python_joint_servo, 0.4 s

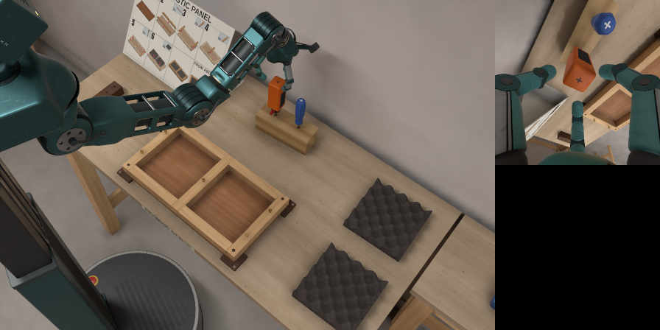R joints -8 55 69 11 -85 165, 674 109 245, 0 0 -100, -90 -44 0, 66, tips 0 -41 152, 36 21 153, -36 21 152. Torso joints 750. Base. Camera 101 -745 1351, 26 48 -84, 87 -48 0
arm.servo_j([-0.148, 0.960, 1.207, 0.193, -1.492, 2.884])
arm.gripper.move(0.066)
arm.move_thumb(0.000, -0.041, 0.152)
arm.move_index(0.036, 0.021, 0.153)
arm.move_middle(-0.036, 0.021, 0.152)
torso.move(0.750)
base.move(0.000, 0.000, 0.000)

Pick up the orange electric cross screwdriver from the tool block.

arm.servo_j([-0.145, 0.885, 1.169, 0.199, -1.380, 2.859])
